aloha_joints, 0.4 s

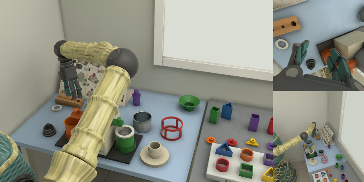R joints 114 6 66 78 -59 -90 -82, 763 111 150, -15 -19 -97, -57 -78 24, 67. Torso joints 503. Base. Camera -293 -594 926, 80 28 -53, 32 -95 -1
[1.996, 0.113, 1.146, 1.357, -1.023, -1.571, -1.426, 0.60, 0.503, 0.000, 0.000, 0.000]

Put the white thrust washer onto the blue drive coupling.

[1.898, 0.017, 1.183, 1.276, -1.139, -1.427, -1.629, 0.61, 0.504, 0.000, 0.000, 0.000]
